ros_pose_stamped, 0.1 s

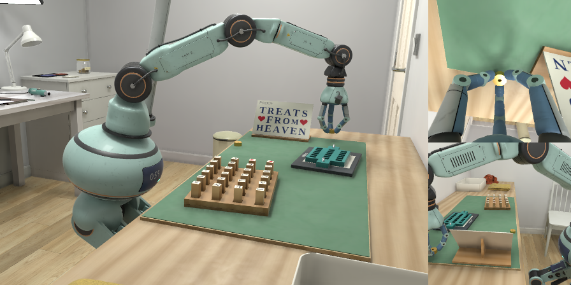R 580 277 50, 1 0 -100, -95 31 -1, 20, tips 0 -18 146, 16 9 146, -16 9 146. Base. Camera 652 -1195 345, -31 92 -24, 94 33 3
pose: {position: {x: 0.5795, y: 0.2765, z: 0.0500}, orientation: {x: -0.589, y: 0.808, z: -0.003, w: 0.003}}
gripper: {position: 0.0205}
thumb: {thumb_x: 0.0000, thumb_y: -0.0179, thumb_z: 0.1459}
index: {index_x: 0.0160, index_y: 0.0088, index_z: 0.1460}
middle: {middle_x: -0.0161, middle_y: 0.0091, middle_z: 0.1459}
base: {forward: 0.0000, left: 0.0000, turn_left: 0.000}

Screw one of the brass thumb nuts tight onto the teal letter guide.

pose: {position: {x: 0.5798, y: 0.2750, z: 0.0855}, orientation: {x: -0.589, y: 0.808, z: -0.003, w: 0.004}}
gripper: {position: 0.0054}
thumb: {thumb_x: 0.0000, thumb_y: -0.0109, thumb_z: 0.1427}
index: {index_x: 0.0053, index_y: 0.0031, index_z: 0.1412}
middle: {middle_x: -0.0066, middle_y: 0.0038, middle_z: 0.1410}
